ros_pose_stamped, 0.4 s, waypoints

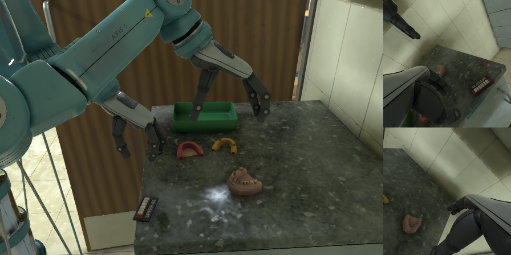R 559 -97 209, 0 0 -100, 100 0 0, 96, tips 15 -12 123, 21 106 124, 4 106 125. L 385 -34 89, 0 1 -100, -98 18 0, 41, tips 16 -20 124, 21 -75 125, 4 -77 125. Camera 473 -595 461, 4 87 -49, 100 -5 -1
right_pose: {position: {x: 0.5589, y: -0.0965, z: 0.2088}, orientation: {x: 0.707, y: 0.707, z: 0.000, w: 0.000}}
right_gripper: {position: 0.0960}
right_thumb: {thumb_x: 0.0150, thumb_y: -0.0120, thumb_z: 0.1231}
right_index: {index_x: 0.0212, index_y: 0.1056, index_z: 0.1243}
right_middle: {middle_x: 0.0040, middle_y: 0.1063, middle_z: 0.1253}
left_pose: {position: {x: 0.3847, y: -0.0340, z: 0.0893}, orientation: {x: -0.640, y: 0.769, z: 0.002, w: 0.003}}
left_gripper: {position: 0.0410}
left_thumb: {thumb_x: 0.0156, thumb_y: -0.0202, thumb_z: 0.1241}
left_index: {index_x: 0.0211, index_y: -0.0752, index_z: 0.1253}
left_middle: {middle_x: 0.0043, middle_y: -0.0772, middle_z: 0.1249}

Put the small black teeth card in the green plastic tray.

right_pose: {position: {x: 0.5589, y: -0.0964, z: 0.2087}, orientation: {x: 0.707, y: 0.707, z: 0.000, w: 0.000}}
left_pose: {position: {x: 0.3965, y: -0.1109, z: 0.0616}, orientation: {x: -0.617, y: 0.787, z: 0.000, w: -0.001}}
left_gripper: {position: 0.0469}
left_thumb: {thumb_x: 0.0148, thumb_y: -0.0156, thumb_z: 0.1238}
left_index: {index_x: 0.0210, index_y: -0.0774, index_z: 0.1252}
left_middle: {middle_x: 0.0043, middle_y: -0.0782, middle_z: 0.1249}
